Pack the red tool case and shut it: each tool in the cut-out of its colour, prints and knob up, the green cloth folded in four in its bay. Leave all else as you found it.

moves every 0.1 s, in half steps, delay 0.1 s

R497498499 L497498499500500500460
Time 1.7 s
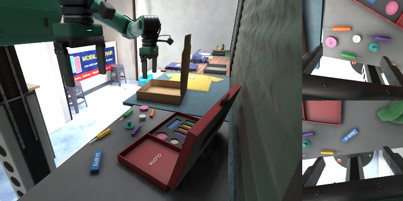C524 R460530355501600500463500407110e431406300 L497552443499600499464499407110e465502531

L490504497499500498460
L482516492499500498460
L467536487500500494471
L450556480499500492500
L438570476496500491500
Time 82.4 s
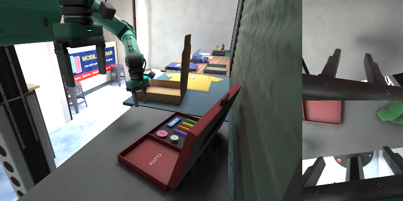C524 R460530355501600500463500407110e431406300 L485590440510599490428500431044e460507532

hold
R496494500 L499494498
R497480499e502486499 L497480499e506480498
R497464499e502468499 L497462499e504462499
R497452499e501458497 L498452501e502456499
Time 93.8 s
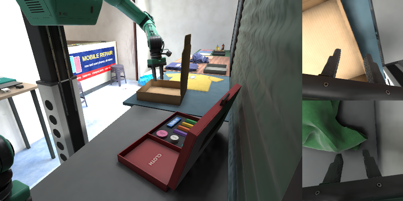C524 R424606296494599487460485410038e351522350 L510575498509599490423500436044e491492591

R502524493
R502518499
hold
R500500500
hold
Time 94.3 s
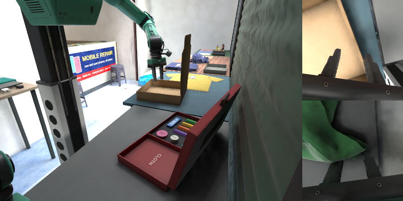C524 R424611294494599487459486410038e356523351 L510575498509599490423500436044e491492591

hold
R500500500500498500494
R500500500500498500487
R500502500
R500500500500500500492
hold
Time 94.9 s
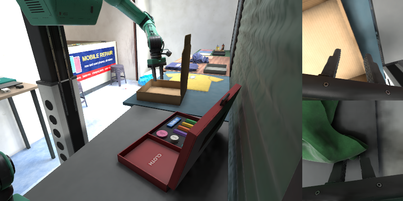C524 R425612294494599487460486409017e356523351 L510575498509599490423500436044e491492591

R498500501500500500495
hold
R499500503499498498495
hold
R498500501500498500495
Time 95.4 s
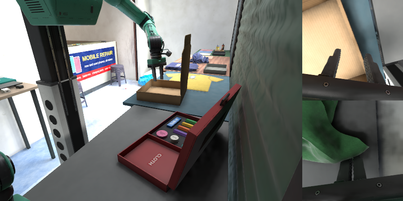C524 R425612294495599487461486409005e356523351 L510575498509599490423500436044e491492591

R498500501
hold
hold
R497500503
R495494508
R492488512
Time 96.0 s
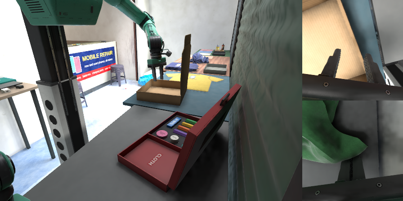C524 R424612294494599487461486409003e356523351 L510575498509599490423500436044e491492591

R495488508
hold
R499498503
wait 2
R498490501
R499480503
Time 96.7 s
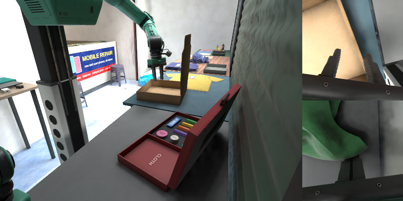C524 R424610295494599487461486409003e354523351 L510575498509599490423500436044e491492591

R500466511504500499500
R504456522506500498500
R507448531509502495500
R509442541512504493500
R511432553516506492500
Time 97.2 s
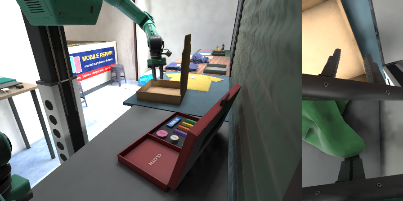C524 R425601299497600491461490409003e349521350 L510575498509599490423500436044e491492591

R514424565517506489500
R518422577521506488500
R521424586525506486500
R524428592525506486500e486512525
R524432593524508485500
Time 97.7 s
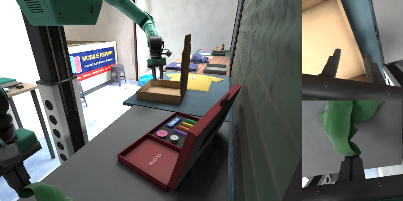C524 R430581317507599508456510411003e342519352 L510575498509599490423500436044e491492591

R526434593522508485500
R527438595521506488500
R528442596519504489500
R528446598517504489500
R530450598516506492500
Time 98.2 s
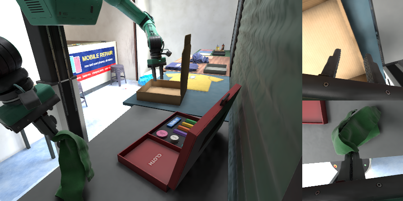C524 R438564342520595525453532418003e340523360 L510575498509599490423500436044e491492591

R533454599514504493500e523532534
R533458599511504494500
R533460599509504495500
R533462601509504496500
R533466601509504496500
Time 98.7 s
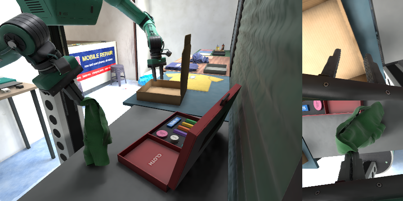C524 R448552369528590534452544424003e346531368 L510575498509599490423500436044e491492591

R535466600509504496500e548534542
R535466600509504496500e551530541
R533464601509504496500e547516512
R533464601509504495500e550516509
R533466599509504495500e559522531
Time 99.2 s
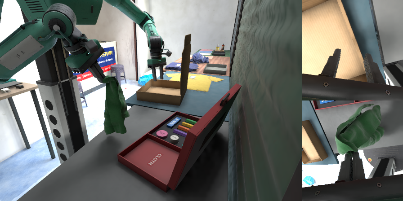C524 R458543396531586539450550429003e358538376 L510575498509599490423500436044e491492591

R533466599509504496500e564526551
R533466601507504497500e566522556
R533466601507504497500e565520561
R535466598507504495500e564516563
R535470598507504495500
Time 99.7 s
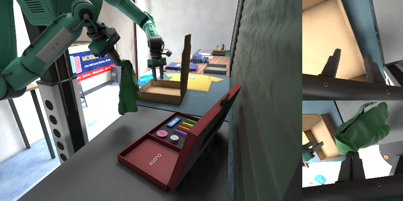C524 R469534424536583544449556435003e375544388 L510575498509599490423500436044e491492591

R536476597507502497500
R534486592506502498500
R523502568502500499500
R512520543498500501500
R505532524494498502500
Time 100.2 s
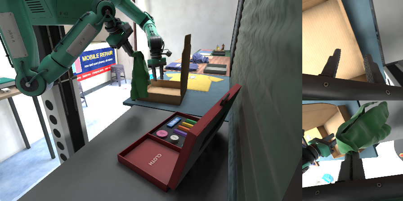C524 R479530448538580546449559438003e390546404 L510575498509599490423500436044e491492591

R502540510493498503500
R492554484491496505500
R478568459488494509500 L497498497
R469574439488494509500 L491500486
R465574430486496509500 L479500472500502500500
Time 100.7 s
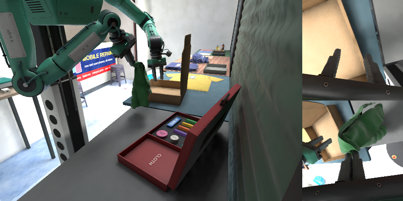C524 R479543448532586541448552432003e386546401 L510575498509599489423500436044e491492591

R466572427486496507500 L464502449500504500500
R466570427486494507500 L453506430500506500500
R466570427486494509500 L446508420500508500500
R466572427486496509500 L443508417500508500500
R466572427486496507500 L442508415502506499500
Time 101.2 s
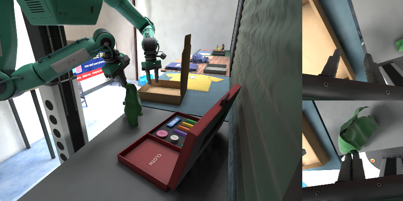C524 R470563429523592531448539424003e372543387 L500576484508599489420500439044e492504580

R464570428486494507500 L442508413502506499500
R464570428486494507500 L442506413499508498500e503552418
R466570427484496508500 L442506415497508499500
R466566427485494510500 L442508415500508500500
R466562427485494510500 L444508418500506500500
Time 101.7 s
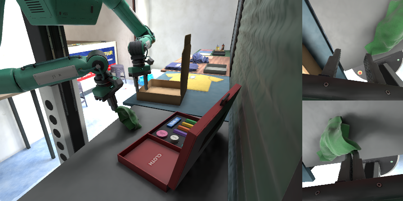C524 R460583409515597519449524417003e362539376 L484579461508599488416500445044e492519559

R467558429484494508500 L449506425500506500500
R468552431484494508500 L455506436500506500500
R471542438486496509500 L468504454
R474532448488496509500 L482500475498502501500
R480524458489496506500 L490500491
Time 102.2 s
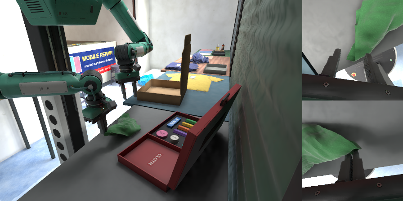C524 R451598390505600507452508412003e358534367 L472581442508599489414501449044e488529539

R484518468491496505500
R489510476493498505500
R493504486
R495502493498500501500
hold
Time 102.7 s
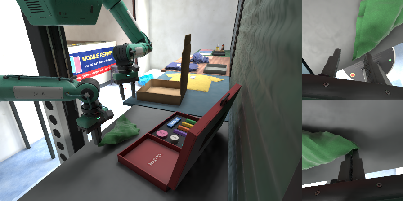C524 R448603381500600501454501411003e357532364 L471581441507599488414500450044e487529538

hold
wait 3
L500500504
hold
hold
hold
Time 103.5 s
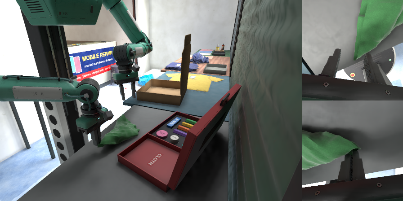C524 R447603381500600500454500411003e357532364 L471581441507599488414500450044e487529538

L501500497502510499515e516492492
L505504490503522501500
L509510479503538501500
L514514474505552502500
L515514471505560502500
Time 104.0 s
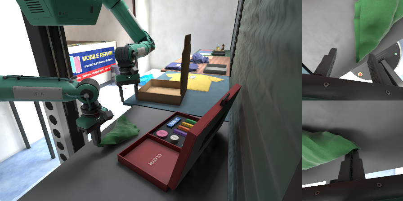C524 R447603381500600500454500411003e357532364 L472583438504599489405500469059e491527535

L514514469505562502500
L514514469506562500500
L514514469506562500500
L517516470506562500500
L517516472506562498500
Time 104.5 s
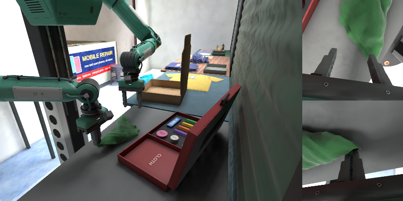C524 R447603381500600500454500411003e357532364 L476587429498600494404500527059e500521523

L517514470506562498500
L517514470506562498500
L515514473503558497500e518474451
L512512476503550497500
L511506483501536497500
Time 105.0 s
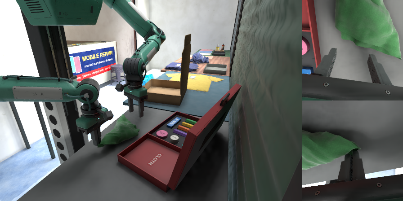C524 R447603381500600500454500411003e357532364 L481592421499600500433500574059e505514509

L505502492499522498500
L502500499500510500500
hold
hold
hold
L490500512499500498470
